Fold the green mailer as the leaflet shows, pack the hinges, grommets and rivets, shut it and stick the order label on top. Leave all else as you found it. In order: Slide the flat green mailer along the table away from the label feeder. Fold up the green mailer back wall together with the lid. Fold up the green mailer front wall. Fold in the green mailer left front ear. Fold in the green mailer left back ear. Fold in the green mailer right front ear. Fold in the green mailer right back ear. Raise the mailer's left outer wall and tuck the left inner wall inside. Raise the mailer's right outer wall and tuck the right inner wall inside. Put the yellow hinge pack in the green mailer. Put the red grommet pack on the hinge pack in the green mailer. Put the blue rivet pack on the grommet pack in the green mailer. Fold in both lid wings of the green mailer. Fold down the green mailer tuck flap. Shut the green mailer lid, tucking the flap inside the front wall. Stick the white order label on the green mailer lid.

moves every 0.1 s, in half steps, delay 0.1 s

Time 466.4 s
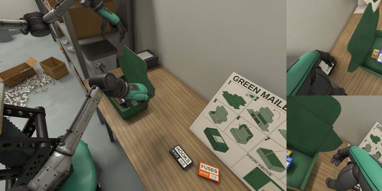C546 R497613351505599511588490547040t515520624i524574625m506574625r490540566l479539560e440588256 L463582430491600500401491494065t515494624i524413626m506413625r490460566l479461559e370571442

hold
hold
hold
hold
R510496498510502504500t500503500i500498500m500498500 L498506502492492494500t500496500i500502500m500503500
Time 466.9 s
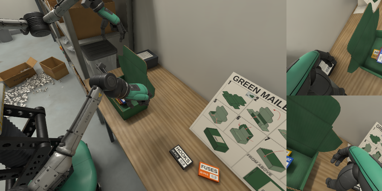C546 R497613350505599511588490547040t515520624i524574625m506574625r490540566l479539560e440588256 L464582430491600500401491494065t515494624i524413626m506413625r490460566l479461559e370571442

R522494496518506508500i500499500m500499500 L498516506484482488500t500491500i500508500m500508500
R530492494526508512500t501513498i499494499m500494499r500500498l500500498 L496522508480476486500t500487500i500511500m500512500
R534490494530510514500t500503500i500496500m500496500r499500500l501500500 L496524508480474484500t500488500i500511500m500512500
R536492494532510516500t500510498i500495499m500495499r500500499l501500499 L496524508478474484500t500490500i500507500m500507500
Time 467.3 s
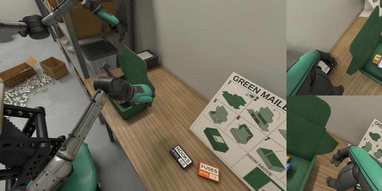C546 R501612350499597526590490542029t516527624i523570625m506571625r490540565l478539559e438588254 L463585431500599488402498482046t515484624i524422626m506423626r490460566l479461559e364578443

R536490496532510516500t499496501i501500501m500500501r500500501l500500501 L496524508478474484500t501494499i500504499m500504499r500500499
R534490498532510516500 L498524506478474484500t500502500i500503500m500502500r500499500
R534492500532510514500 L496526506478474484500t500499500i500503500m500503500
R532492504532510514500 L496526506478476484500t501491499i499505500m500505499r500500499l500500499
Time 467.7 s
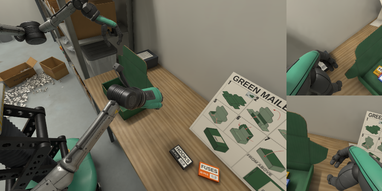C546 R509609350491587548594492533029t515525624i524569626m506569625r490540566l478539560e437590254 L463590432515595473407505463035t515478624i524428625m506429625r490460566l479461559e356585442

R532492508532512516500 L496524506480476484500t500499500i500502500m500501500r500500501l501500500
R530494512532512516500 L496524508480474484500t500497500i500503500m500503500r500501500
R528494516532510514500 L496526506478474484500t499503501i500499500m500499501r500500501l500500501
R522494518530508512500 L496526504478474484500i500499500
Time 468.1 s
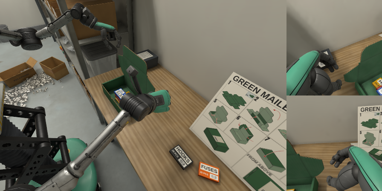C546 R515607353486572568597496524030t515524624i524569626m506569626r490540566l478539560e436594259 L463595433532587463416508446027t515474624i524432625m506432625r490460566l479461559e348592439

R516494520526508512500 L496526504478474484500
R498496528516506508500 L496526504478474484500m500499500
R482498538508504504500 L496526504478474484500
R472498542 L496526504478474482500
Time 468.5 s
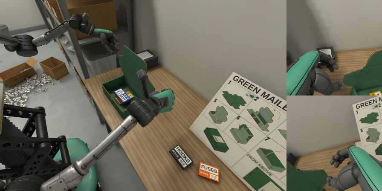C546 R517606359485559579598500519030t515524624i524569626m506569626r490540566l478539560e435597263 L463601434549576458429506429030t515476624i523431625m506431626r490460566l478461560e341599434

R472500538 L498526504480476484500
R482500524 L500524500480476486500
L502520494482478486500
L512514478488486490500
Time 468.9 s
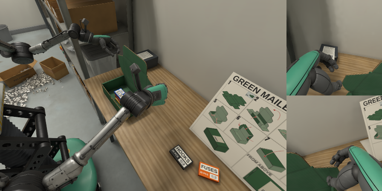C546 R512606365485559579598500519030t515524624i524569626m506569626r490540566l478539560e435599265 L463605435563564457442502418030t515476624i523431625m506431625r490460566l478461560e338605428

L522508466494494496500
L526504458
L526500460500498500500
L516498474
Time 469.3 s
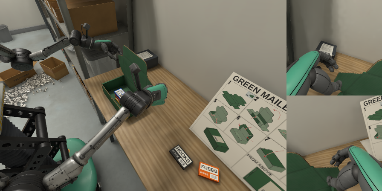C546 R512606365485559579598500519030t515524624i524569626m506569626r490540566l478539560e435599265 L467607429569559458448500415030t515476624i523431625m506431625r490460566l478461560e341609421

R498498500
hold
hold
Rt500503500i500496500m500497500 L502498500t500497500i500503500m500503500
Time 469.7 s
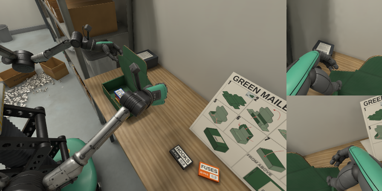C546 R512606366485559579598500519030t515524624i524569626m506569626r490540566l478539560e435599265 L469607426569559458448500414030t515476624i523431625m506431625r490460566l478461560e343610419

Rt500505500i500494500m500494500 L502496500t500495500i500505500m500505500
R498500500i500493500 Lt500495500i500505500m500505500
Rt500505500i500493500m500494500 L500498500t500495500i500505500m500506500
Rt500504500i500493500m500494500 Lt500496500i500505500m500506500
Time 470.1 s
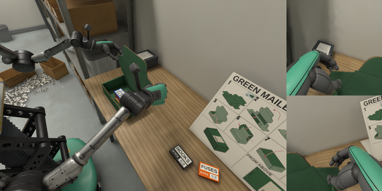C546 R512606365485559579598500519021t515528624i524564626m506564626r490540566l478539560e435599265 L470606426569559458448500414022t515472624i523435625m506435626r490460566l478461560e343610419

R500500500500502500500t500504500i500493500m500494500 L500500498500498500500t500496500i500505500m500506500
R496500498502510500500t500504500i500493499m500494499 L496500494500490498500t500495500i500505500m500506500
R488500496504520500500t500504500i499493499m500494499 L492500490500478496500t500495500i500505500m500506500e496518466
R482498494506530500500t500504500m500494500 L488500486498470494500t500495500i500505500m500506500
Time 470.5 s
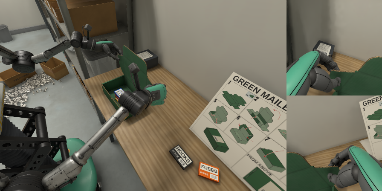C546 R512606365487559580599500516008t515533624i524555626m506558626r490540566l478539560e434599265 L470606425571558460451500413010t515466625i524441626m506442626r490460566l478461560e343611418

R480498492506536498500t500505500m500501500 L486498482498464494500t500497500i500506500m500502499
R478498494506538498500t501505498i500498499m500497498 L486500480498462494500t500500499i500506500e505524434
R478500496508540498500t503516494i498493497m499490495r500500498l501500498 L488500478498462492500t502488496i499505498m499509496r500500499l501500499e504514458
R476500498508540498500t505526488i497487494m499483491r500500497 L490500478498462492500t503477491i497509495m498515493r500500497l501500497e506506478
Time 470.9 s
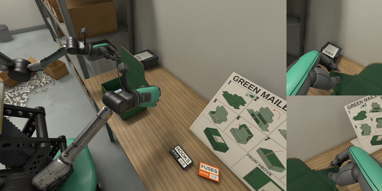C546 R509606364507555583600499492003t514537624i524551625m506557626r490540566l478539560e424607267 L467607423581555478474500404004t514464625i524447626m507443626r490460566l478461560e343616405

R474500500508538498500t505528486i496486493m498482490l501500497 L490500476500462490500t505468485i496513492m498519490e512502486
R472498502510538498500t506528487i496486493r500500497 L492500472500462490500i497511494r500500497l501500497e518500486
R470500506510538496500m495483490r500500497l501500497 L494502468500464488500t507472486i498512494m499520489r500500497l501500497e524500482
R466500510512532494500t507526488i497485493r500500497e440520543 L498502466500470486500t507474487r500500497e524498486
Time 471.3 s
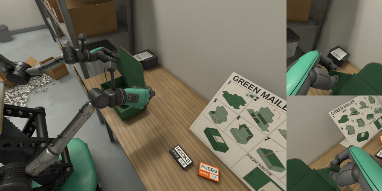C546 R505606363531550581594500465000t513540623i523550625m510555625r490540563l479539557e410616277 L465607419587550501501500400000t512459623i522448624m507444626r490460563l479461557e345617402

R464500518512524494500i498484493r500500497l500500498e458510522 L504502462502476486500t507475488i498514493r500500497l500500498e526496492
R466500524510514494500i499483492m497484491r500501497l500500498e478504508 L510500460502484490500r500500497l500500498e530492502
R470500530506508496500m498486493l500500498e496500502 L516500460500492494500e530490508
R474500534504502498500e512498498 L522500466t505472486m498514492r500499498l500499498e532488512
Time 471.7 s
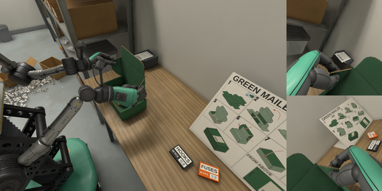C546 R498606366548542577585500447000t515539623i524551625m507551623r490540559l479539554e400619282 L465607412589541519521501402000t515460624i521447624m507448624r490460559l479461553e351615401

R478498538t505528486m499490494r500501498l500501498e520496498 L524500468e530490504
R482500532i496483492m500490494e516498500 L520498472
R486500524t502528486m500487493e508498502 Lm501517491r499499499l500499499
R488500520r499501499l500501499 L512500482498508498500
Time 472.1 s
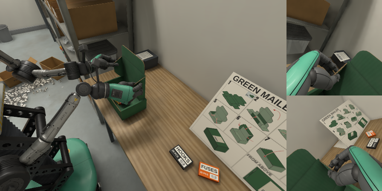C546 R496606369551541575583499444000t518540623i523556626m504554624r490541557l478540552e403618282 L468606409588541522524501403000t518458623i520442626m503444626r490459558l479460552e355614401

L510500484
Li499520492r500499499l500499499
R488502518 L508502482
R480510512504492498500 L500508476500510496500
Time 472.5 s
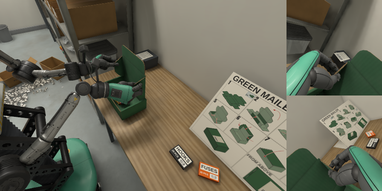C546 R496606369552541575583499444000t518541623i522556627m505554625r490542556l478541551e403618282 L468607409588541523524501403001t519458623i521441626m505443627r490458557l478459551e355614401

R470518506506492494500 L490518470502510492500
R464522502508490492500 L484524468504508490500
R466526502508490494500 L484528468504508490500
R468530502508492494500 L486532468504510492500
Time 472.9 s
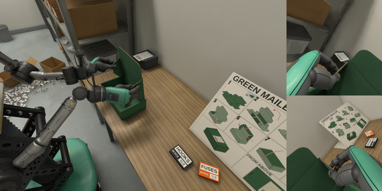C546 R492608366554535577583496444000t517541623i522557627m505555626r490542556l478541551e395619278 L464609407591534525525504403001t518457623i521441626m506442627r490458556l478458550e350616401

R470534502506492494500 L488536470502510494500
R474538504506492494500 L490540472502510494500
R478542504506492494500e474496480 L492542474502508494500
R480544504506492494500e488496476 L492544478504508494500
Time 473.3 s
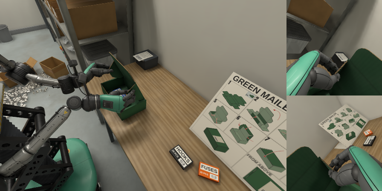C546 R488612364555528578583494444000t517541623i523557627m505555626r490542556l478541551e388619275 L460613404593527525524506403001t518457623i521440626m506442627r490458556l478458550e346617401

R484544506504492494500e498494474 L496546480504508494500
R486546506504494494500e494496482 L498546484504508496500
R486540506504494496500 L498540486502508496500
R488530508502494498500 L500530488500508498500
